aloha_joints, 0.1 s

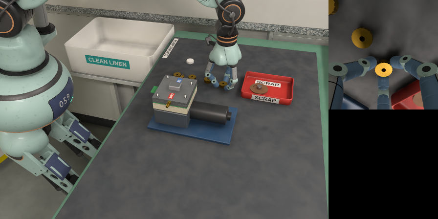R joints -12 47 76 -2 48 2, 572 123 28, 1 0 -100, 98 20 1, 24, tips 0 -20 146, 18 10 147, -17 10 147. Torso joints 258. Base. Camera 595 -674 603, -21 73 -66, 97 23 -6
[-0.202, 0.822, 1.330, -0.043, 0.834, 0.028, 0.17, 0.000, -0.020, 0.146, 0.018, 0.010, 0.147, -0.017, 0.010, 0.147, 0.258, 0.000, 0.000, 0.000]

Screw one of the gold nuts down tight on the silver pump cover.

[-0.202, 0.822, 1.330, -0.043, 0.834, 0.028, 0.05, 0.000, -0.017, 0.146, 0.014, 0.008, 0.147, -0.014, 0.008, 0.147, 0.258, 0.000, 0.000, 0.000]
